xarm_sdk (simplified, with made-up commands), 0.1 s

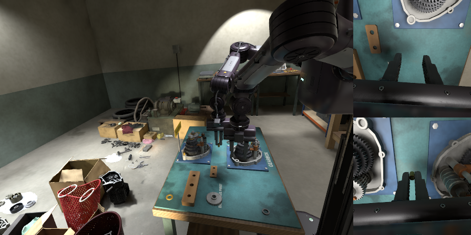R 473 1 72, 0 0 -100, 100 7 0, 9. L 391 147 104, 0 0 -100, -100 9 0, 37. Base. Camera 439 776 508, 27 -90 -35, -96 -25 -10
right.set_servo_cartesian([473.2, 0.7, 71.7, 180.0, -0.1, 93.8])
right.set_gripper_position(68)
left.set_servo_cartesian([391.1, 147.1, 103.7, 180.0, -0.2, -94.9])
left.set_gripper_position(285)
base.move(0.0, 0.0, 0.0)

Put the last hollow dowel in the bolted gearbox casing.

right.set_servo_cartesian([451.3, 41.8, 75.0, 180.0, 0.0, 90.8])
right.set_gripper_position(0)
left.set_servo_cartesian([416.0, 187.0, 85.9, 179.9, -0.3, -93.9])
base.move(-0.1, -0.1, 0.0)
